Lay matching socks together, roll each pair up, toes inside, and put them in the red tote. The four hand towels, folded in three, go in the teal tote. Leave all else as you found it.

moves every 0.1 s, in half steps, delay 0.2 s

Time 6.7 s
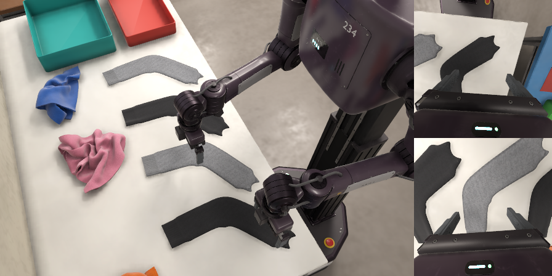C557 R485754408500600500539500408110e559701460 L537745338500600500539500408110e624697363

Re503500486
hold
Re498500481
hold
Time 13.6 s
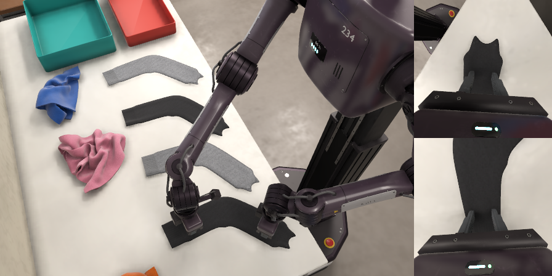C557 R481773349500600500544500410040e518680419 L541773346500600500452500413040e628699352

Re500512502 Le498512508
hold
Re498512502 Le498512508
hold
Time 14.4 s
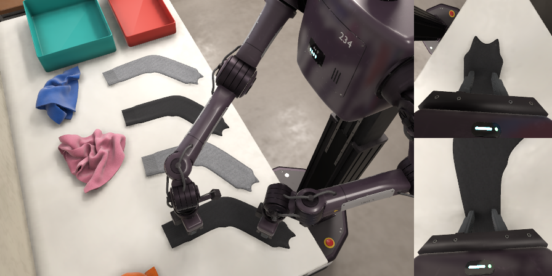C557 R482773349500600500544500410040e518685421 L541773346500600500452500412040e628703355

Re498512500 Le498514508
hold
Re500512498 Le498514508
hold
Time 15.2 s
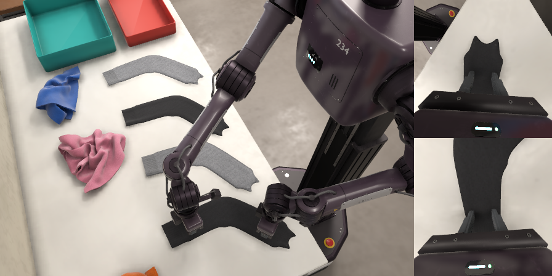C557 R482773349500600500544500410040e518691422 L541773346500600500452500413040e629707358

Re500510498 Le494512507
hold
Re498508498 Le495512505
hold
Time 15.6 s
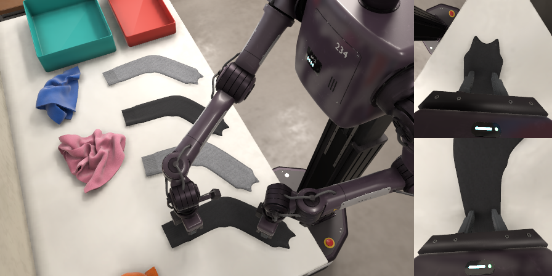C557 R482773349500600500544500410040e518693422 L541773346500600500452500413040e629709359

Re498508498 Le497512505
hold
Le495510505
hold
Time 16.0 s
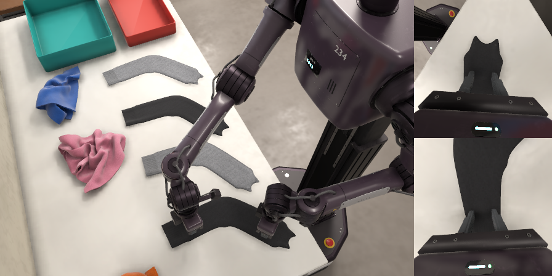C557 R482773349500600500544500410040e518695423 L541773346500600500452500413040e629711361

hold
Le495506503
hold
hold
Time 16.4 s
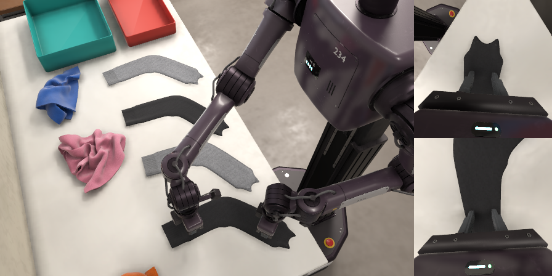C557 R482773349500600500544500410040e518696423 L541773346500600500451500413040e628712361

hold
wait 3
R502500502
R502502502 L502502502
R502504502
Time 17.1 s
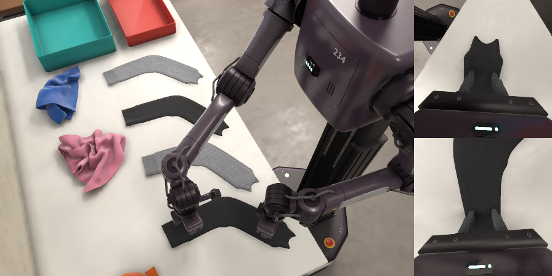C557 R482773349500600500544500410040e518697423 L541773346500600500452500413040e628712362

R502506502 L502502500
R502506502
R502506502 L500502502
L500502502
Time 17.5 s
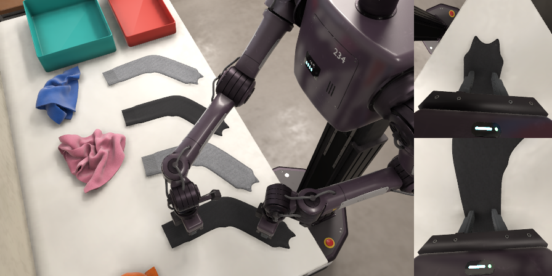C557 R482774349500600500544500410040e518697422 L541773346500600500452500413040e629712362

L500502502
R502506502
hold
hold
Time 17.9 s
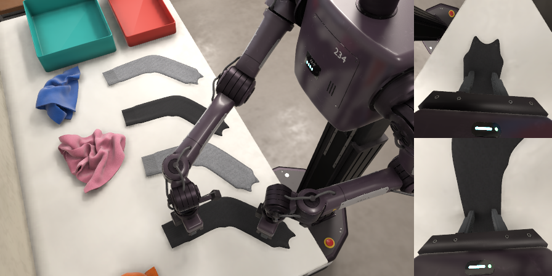C557 R482774349500600500544500410040e518696422 L541774346500600500451500413040e628713361

R503506505500500500497 L502500500500500500497
R503506505500500500496 L502502500
R503506505500500500508
L502502502500500500496
R503506505500500498497 L502504502500500500508
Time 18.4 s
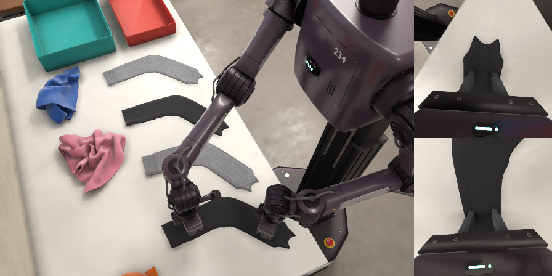C557 R482774349499600500544500410040e518696422 L541774346500600500451500413040e628713361

L502504502498500500497
hold
L500502502500500500500
R503506503500500500497 L500504502500500500508
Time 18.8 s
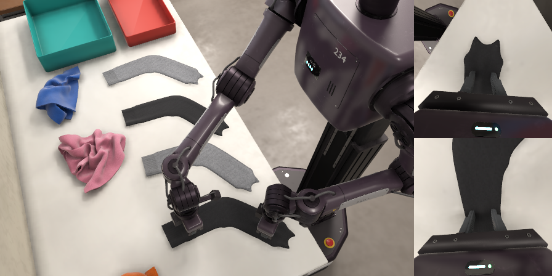C557 R482774349500600500545500410036e518696422 L541774346500600500452500413036e629713360

L502504500500500500497
R503504505500500500497
hold
R502506502500502500497 L502502502500500500496
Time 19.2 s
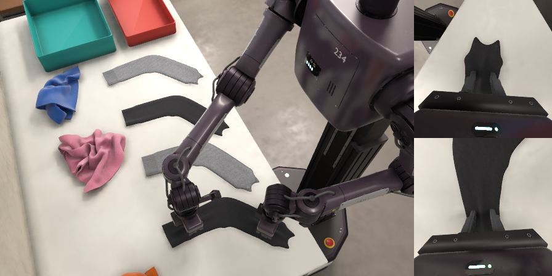C557 R482774349500600500545500410029e518696422 L541774346500600500452500412033e628713360

L502504502500500500508
R503504505500500498497
L502504500500500500497
R503506503500500500497
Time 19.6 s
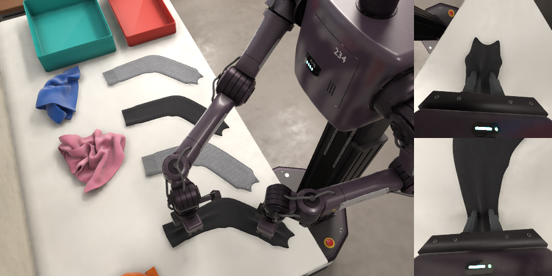C557 R482774349499600500544500410023e518696422 L541774346500600500452500412029e628713360

hold
R503506505500500500497
L502502500500500500497
R503506505500500498497
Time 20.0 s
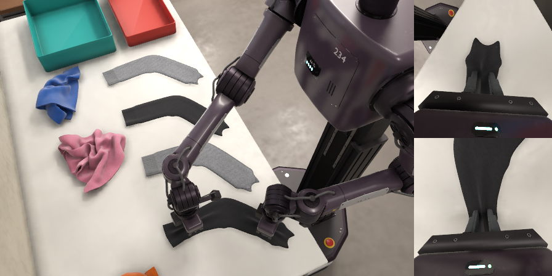C557 R482774349500600500544500410018e518696422 L541774346500600500452500412027e629712360

L502504502500500500497
R503506503500500500497
L502502502500500500497
R503506505500500500497
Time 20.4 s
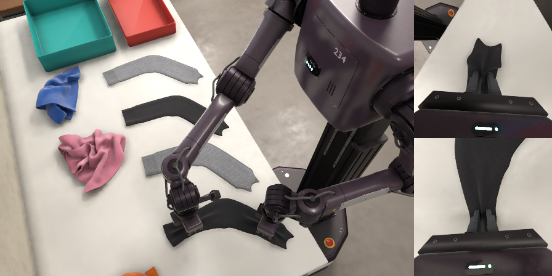C557 R482774349500600500544500410013e518696422 L541774346500600500452500412021e629712361

L500504500500500500497
R503506505500500498497
L502502500500500500497
R503506503500500500497
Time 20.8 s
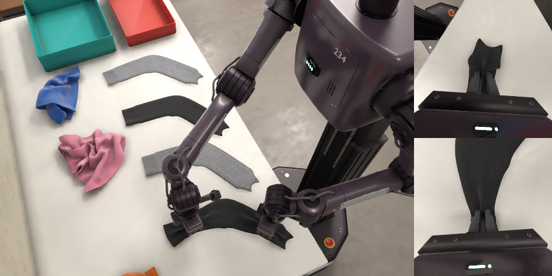C557 R482774349500600500544500410006e518696422 L541774346500600500452500412015e629712361

L502502502500500500497
L502504502
R503506505 L502504502500500500497
L502502502
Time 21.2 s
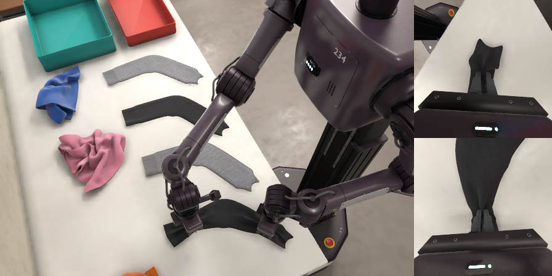C557 R482774349500600500544500410004e518696422 L541774346500600500452500412009e629712361

R503506505500500500508
hold
hold
hold
L502504500
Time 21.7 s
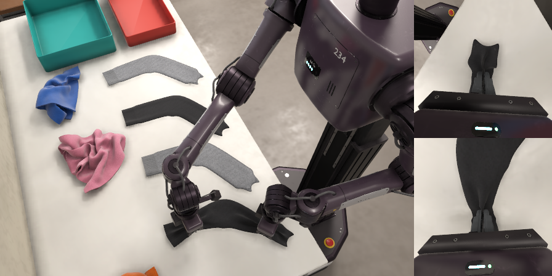C557 R482774349499600499544500410004e518696422 L541774346499600500452500412004e629712361

hold
R503508505
hold
L502502502
R503506505
hold
L502504500
hold
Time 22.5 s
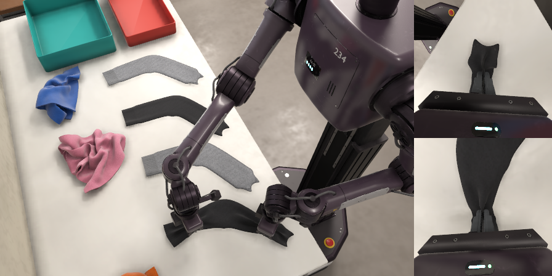C557 R482774349499600499544500410005e518696422 L541774346499600500452500412004e629712361

hold
L502502500
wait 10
R503508505500500498504 L502502502498500500497
hold
Le506502493
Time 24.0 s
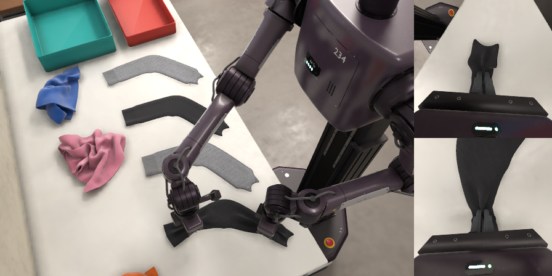C557 R482774349500600499544500410005e518696422 L541774346499600500452500412004e629712361

L500502500500502500504e508502493
Le506500489
L502502502500500500500
Le503500486
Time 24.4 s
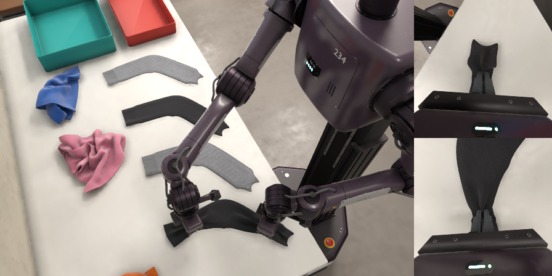C557 R482774349500600499544499410004e518697422 L541774346500600500451500413003e630713360

Re494494499
Re483482494
Re474472490
Re474468488
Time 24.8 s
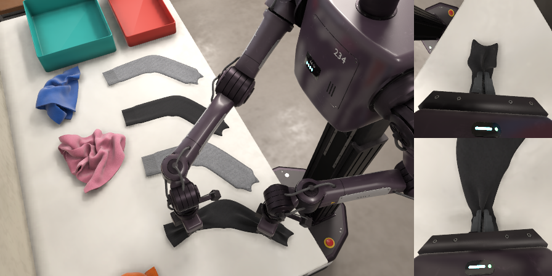C557 R482774349500600499544500410004e517696422 L541774346499600500452500413004e631712358

Re476466487
Re479468485
Re483470484
Re485470482
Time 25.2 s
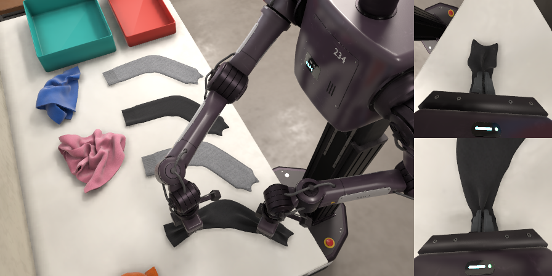C557 R482774349500600499545500410004e512690420 L541774346499600500452500413004e631712357

Re489470483
Re494474482
Re496476483
Re496478483
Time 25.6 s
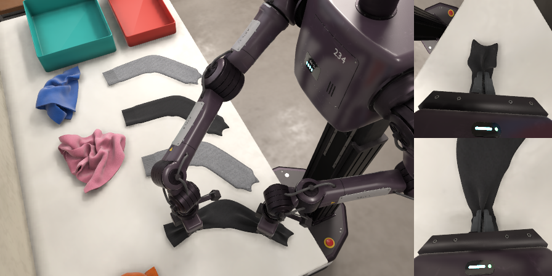C557 R482774349500600499545500411004e508683417 L541774346499600500452500413004e631712357

Re498478483
Re499480485
Re501482486
Re501482488
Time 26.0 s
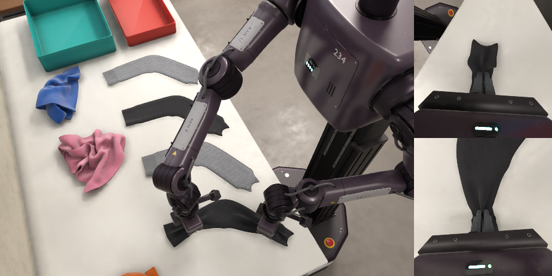C557 R481774349500600500545500410004e507678414 L541774346499600500452500413004e631712357

Re499482487
Re499482487
R503506503e500482490
Re500482490
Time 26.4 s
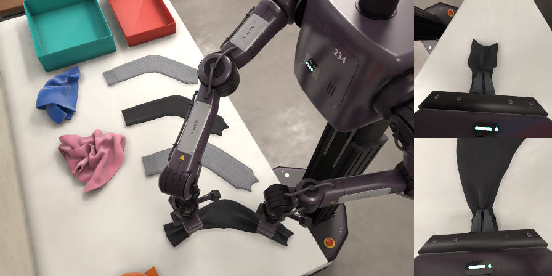C557 R482774349500600499545500410004e505673412 L541774346499600500452500413004e631712357

Re500482490
R503500505 L502496502
R503486505e489480504 L502482502
R503464505 L500462502
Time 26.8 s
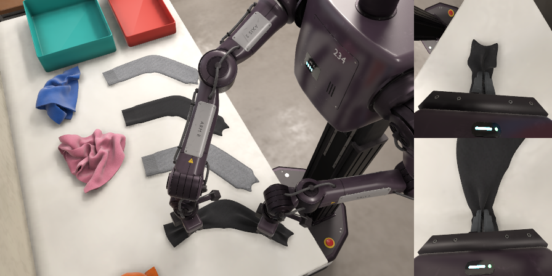C557 R482774349500600500545500410004e504668410 L541774346499600500452500413004e631712357

R503442505500502500500 L500442502
R505434505 L501434504
R503432505 L501432504e488506489
R503432503 L500434502498500498500e485508486
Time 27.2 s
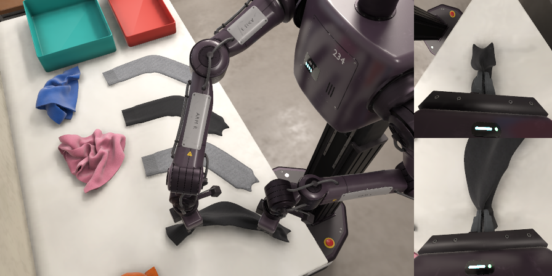C557 R482765349500600500544500410004e500662413 L541765346499600500452500413004e632712357

R503432503502500498500 L500434502e479508491
R502442502e494462501 L500442502e480508496
R502456502e496466499 L502454502e483506492
R503472505 L502472502e486504489
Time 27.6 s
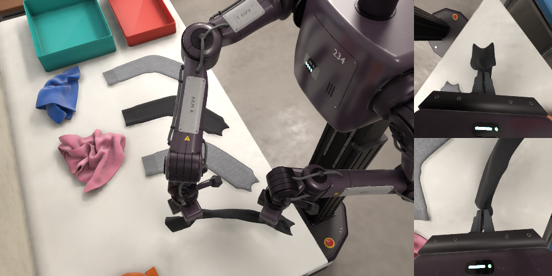C557 R482751349501600500544500410004e495653416 L541750346500600499451500413004e630713355

R503486503 L500488502e490504492
hold
R500500502 L502500502
hold
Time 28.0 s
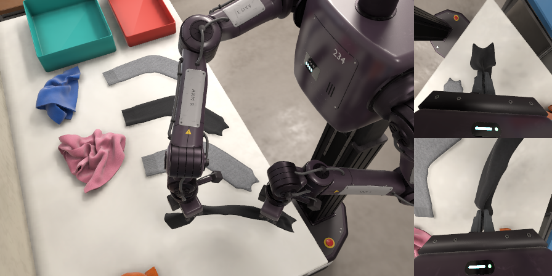C557 R482746349501600501544500410004e494648417 L541745346500600499452500413004e628714353

hold
hold
hold
hold
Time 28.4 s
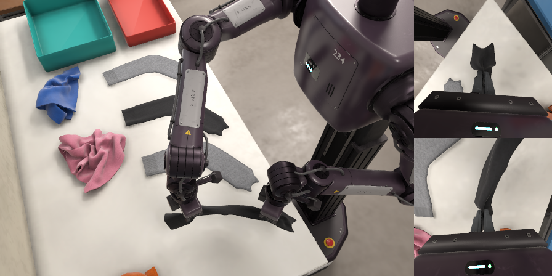C557 R482746349501600501544500410004e494648417 L541745346500600500452500413004e628714353

hold
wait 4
B500495500
B500487500
B500477500
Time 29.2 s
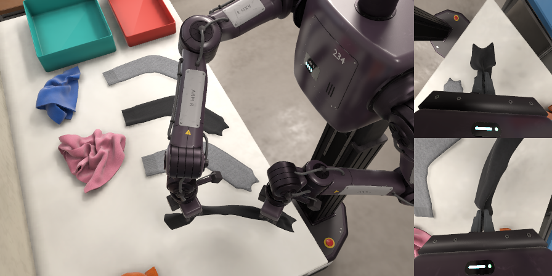C557 R482746349501600501544500410004e494648417 L541745346500600500452500413004e628714353

B500469500
B500461500
B500454500
B500448500
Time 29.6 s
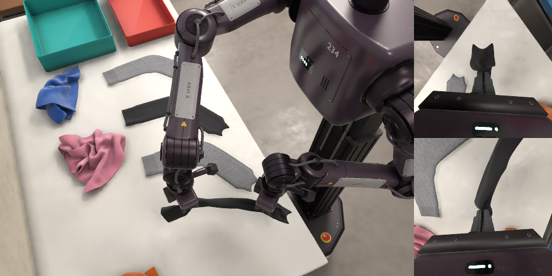C557 R478746360501600501544500410004e488648430 L536745356500600500452500413004e622714365

B500443500
B500439500
B500436501
R501498504 B500434500
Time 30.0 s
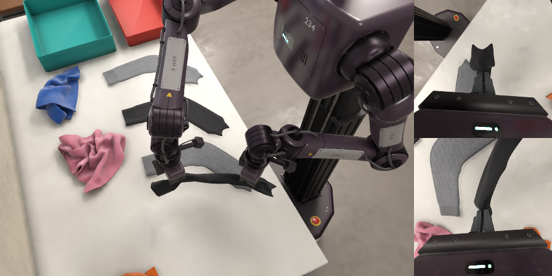C557 R470746378501600501544500410004e482648446 L528745375500600500452500413004e615714382

B500432500
B500433500
B500435500
B500438500
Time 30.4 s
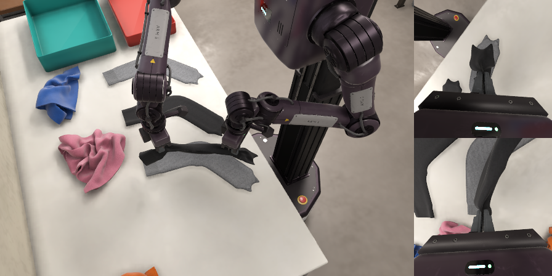C557 R459746405501600501544500410004e470648472 L517745402500600499452500412004e604714409

B500442500
B500447500
B500453500
B500460501
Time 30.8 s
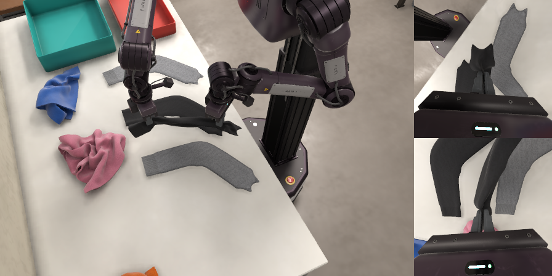C557 R448746431501600500544500410004e460648498 L506745428501600499452500412004e593714435

B500468501
B500475500
B500484500
B500493500
